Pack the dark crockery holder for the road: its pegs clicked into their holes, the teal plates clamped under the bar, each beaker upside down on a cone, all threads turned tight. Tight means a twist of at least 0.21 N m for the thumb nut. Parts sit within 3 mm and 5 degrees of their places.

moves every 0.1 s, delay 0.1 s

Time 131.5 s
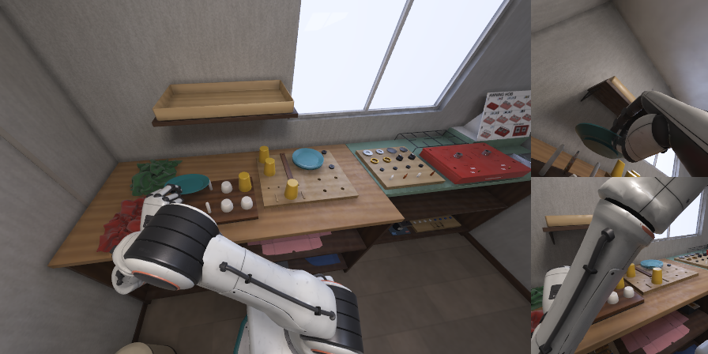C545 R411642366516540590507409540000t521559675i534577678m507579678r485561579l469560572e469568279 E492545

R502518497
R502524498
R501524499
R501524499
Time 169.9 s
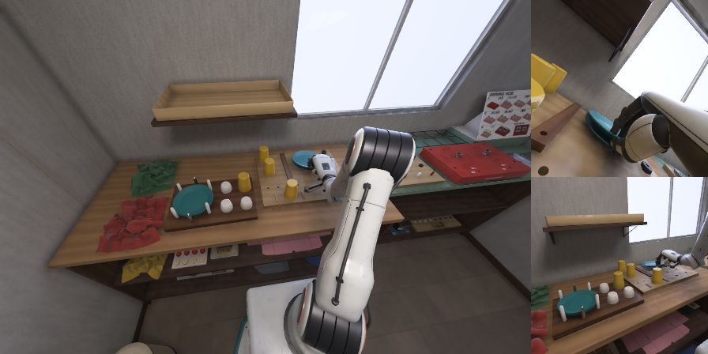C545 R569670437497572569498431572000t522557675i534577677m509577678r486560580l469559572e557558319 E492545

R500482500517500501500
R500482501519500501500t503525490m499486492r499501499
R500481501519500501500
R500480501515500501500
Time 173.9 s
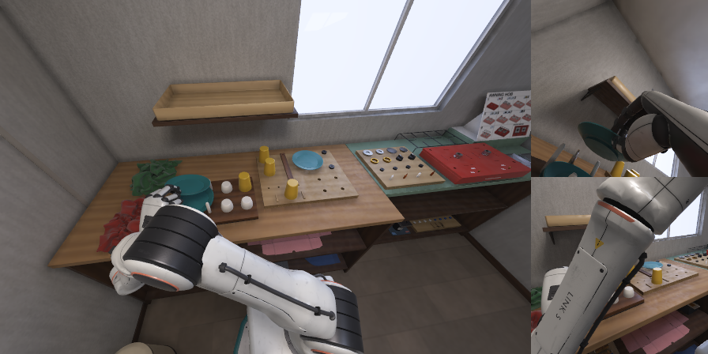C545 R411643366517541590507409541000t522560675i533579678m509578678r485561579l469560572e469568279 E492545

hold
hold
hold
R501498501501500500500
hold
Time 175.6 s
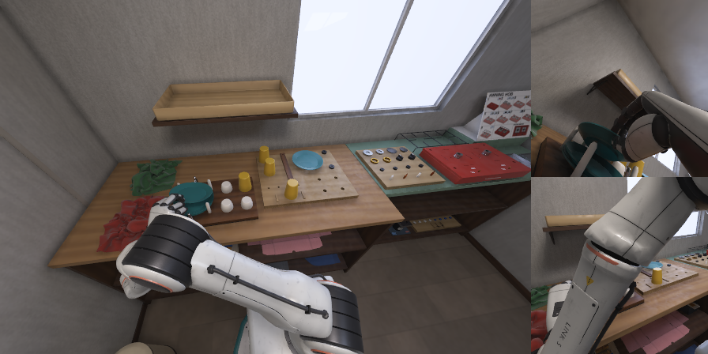C545 R410657366516544588509410543000t522559675i533579678m510577677r485561579l469560572e463576280 E492545

R501510497490500502500
R500510496489500502500
R500509497488500502500t503520493i498486494
R501508499488499502500
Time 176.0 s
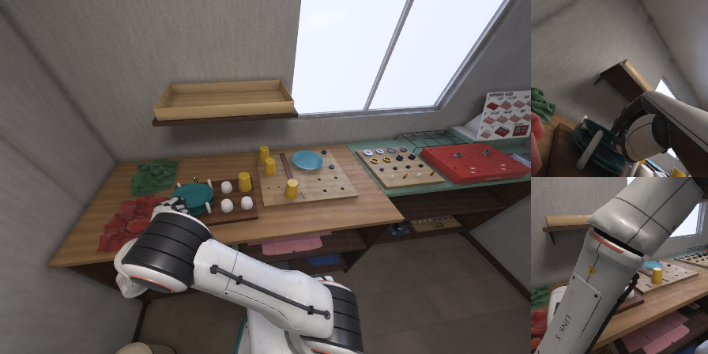C545 R410663365515557581511418556000t522558675i533578677m510576676r485561579l469560572e465573280 E492545

R502507500489499502500
R502505501491500502500t503523491i497488495m497484491
R501503501494500501500
R501500501
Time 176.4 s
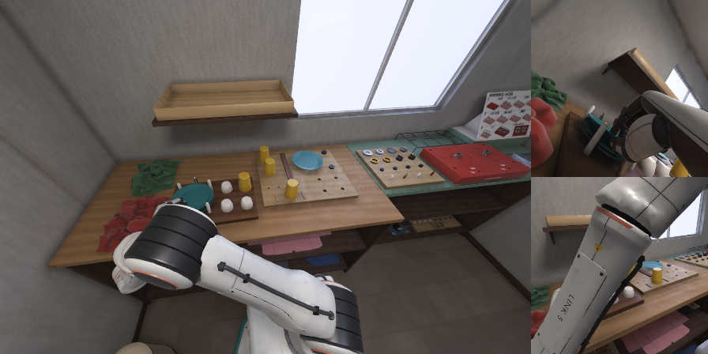C545 R410668365513569571513428568000t522556676i534576677m510575676r485561579l469560572e468569280 E492545

R502499501499500501500t503525491m499486492
hold
hold
hold
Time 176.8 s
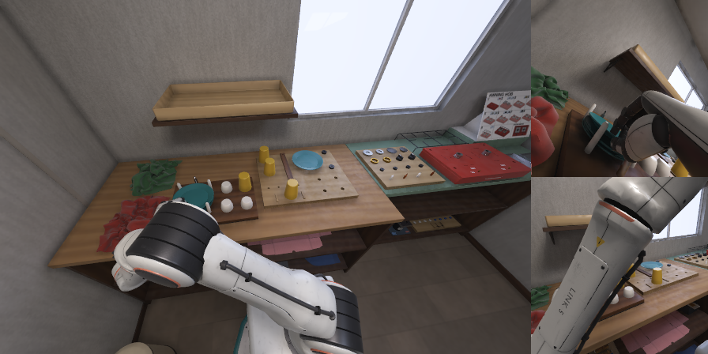C545 R410668365512571570513429569000t521556676i533576677m509575676r485561579l469560572e469568280 E492545

R501499499t502513496i499494498m499493496
R501498499t500500499i500499500m499500500
R501498499t500499500i500501500m500501500
R501498499t500499500i500502500m500501500
R500497498t500499500i500503500m501502500
R500496496t500498500i500503500m500503500
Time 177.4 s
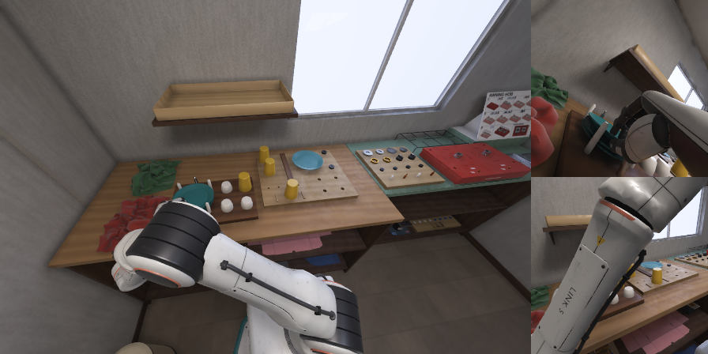C545 R410668365512571570513429570003t521553677i534578677m509577676r485561579l469560572e469568280 E492545

R500494495t500497500m500503500
R500492494t500498499
R500485492
R500478491t500499500i500502500m500502501r500498506l501498505
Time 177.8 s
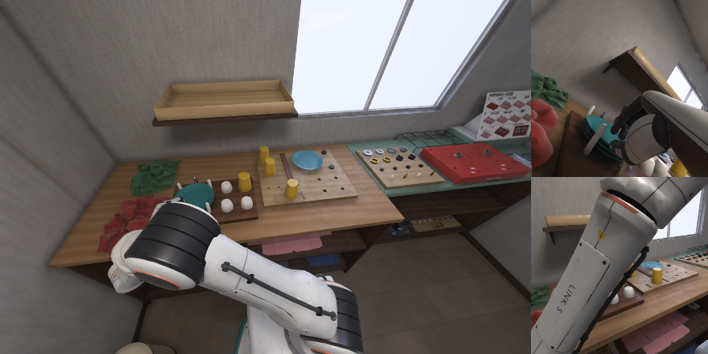C545 R410666363512571570513429570009t521550676i534581677m509580676r485561579l469560572e470566279 E492545

R500471493m500503501r501498505l500498504
R501468496i500503501r501497510l500497508
R501472498m500502501l500499505
R501479499r499500505l501501504
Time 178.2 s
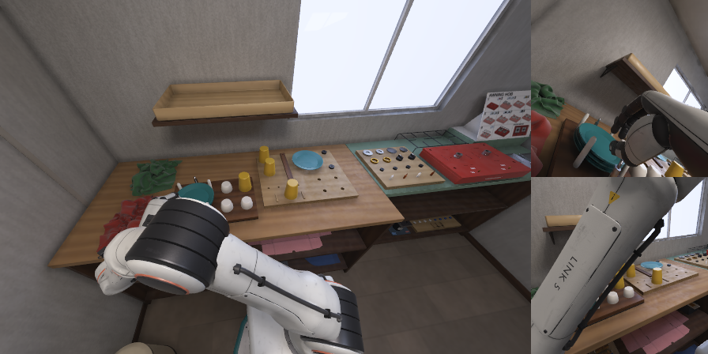C545 R409654360512571570513429570012t521549676i534583677m509582677r486558586l469557577e475560276 E492545

R500489500m500501501r500500503l501500502
Rr500500503l501500502
hold
Rr500500502l500500502
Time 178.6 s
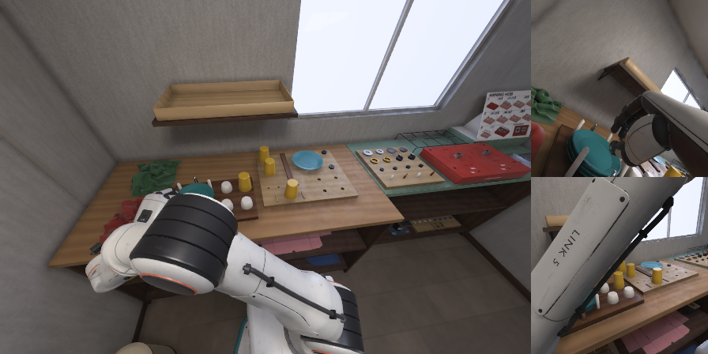C545 R409649360512571569513430570014t521549676i534584678m509584678r486557592l469557582e478558276 E492545

R503500501500500500500l500499502
R508501506499498500500
R514503514497496500500l501499501
R523505525495494500500
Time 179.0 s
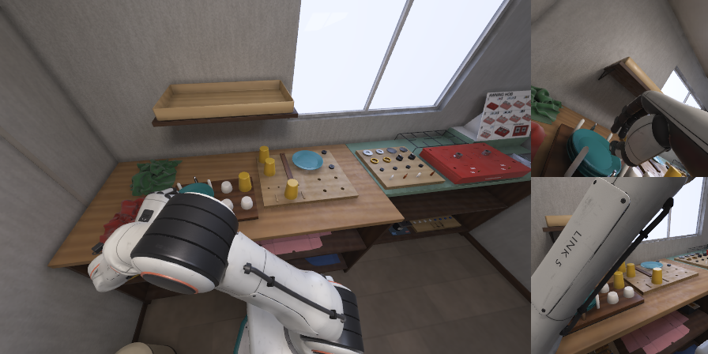C545 R410649361511571569512430570014t521549676i534584678m509584678r486557594l469556584e479557276 E492545

R529505533494491501500
R534504538492490501500
R534504537491490501500
R533507536491490500500
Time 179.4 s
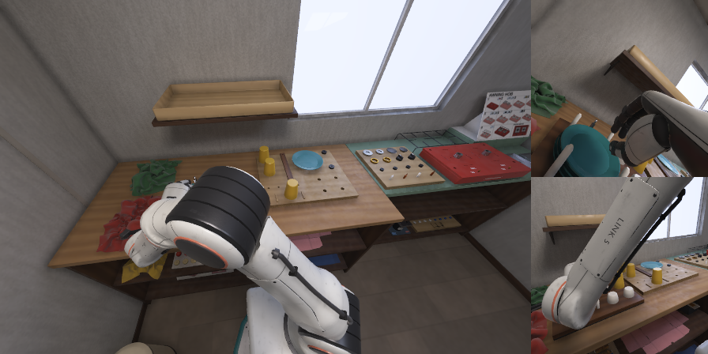C545 R421652374504577563504437577014t521549676i534584678m509584678r486557594l470555585e490550281 E492545

R534510536492491500500
R534512535492492501500
R533513532492493501500
R526511523494494500500
